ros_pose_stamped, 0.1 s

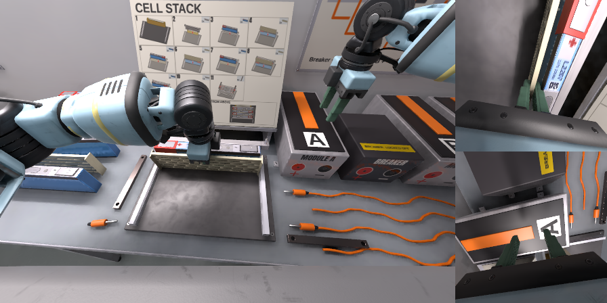R 564 -282 188, 1 0 -100, -100 7 -1, 50. L 479 63 78, 16 -1 -99, 98 -7 16, 8. Base. Head 0 50. Camera 183 0 462, 64 0 -77, 0 -100 0
right_pose: {position: {x: 0.5644, y: -0.2820, z: 0.1876}, orientation: {x: -0.682, y: 0.731, z: -0.004, w: 0.003}}
right_gripper: {position: 0.0499}
left_pose: {position: {x: 0.4791, y: 0.0631, z: 0.0779}, orientation: {x: 0.729, y: 0.680, z: 0.058, w: 0.059}}
left_gripper: {position: 0.0077}
base: {forward: 0.0000, left: 0.0000, turn_left: 0.000}
head: {pan: 0.000, tilt: 0.873}

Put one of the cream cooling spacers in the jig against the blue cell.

right_pose: {position: {x: 0.5649, y: -0.2820, z: 0.1875}, orientation: {x: -0.682, y: 0.731, z: -0.004, w: 0.003}}
left_pose: {position: {x: 0.4760, y: 0.0631, z: 0.0779}, orientation: {x: 0.728, y: 0.680, z: 0.062, w: 0.062}}
left_gripper: {position: 0.0227}
